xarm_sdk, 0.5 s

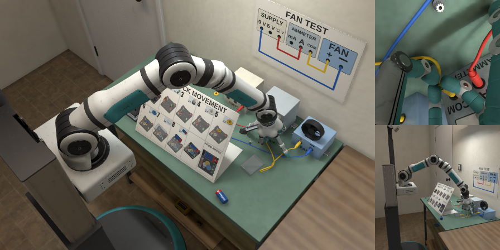R 674 -284 830, 29 1 -96, 95 5 29, 5, tips 0 -9 131, 93 -30 143, 9 6 131, -9 6 131, -102 -33 139. Base. Camera -138 -749 2051, 40 48 -78, 71 -70 -6
arm.set_servo_cartesian([674.3, -284.0, 830.5, 162.9, 0.2, 93.0])
arm.set_gripper_position(25)
arm.move_thumb(0.0, -8.8, 131.0)
arm.move_index(93.3, -30.4, 143.4)
arm.move_middle(9.2, 6.4, 131.5)
arm.move_ring(-9.1, 6.2, 131.4)
arm.move_little(-101.7, -32.9, 138.8)
base.move(0.0, 0.0, 0.0)

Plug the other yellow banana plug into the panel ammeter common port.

arm.set_servo_cartesian([680.7, -284.3, 832.5, 159.6, 0.0, 93.0])
arm.set_gripper_position(0)
arm.move_thumb(0.0, 5.8, 118.6)
arm.move_index(92.1, -30.2, 144.0)
arm.move_middle(-2.1, -2.7, 121.1)
arm.move_ring(1.9, -2.2, 121.1)
arm.move_little(-102.0, -33.2, 138.2)
base.move(0.2, 0.0, 0.0)
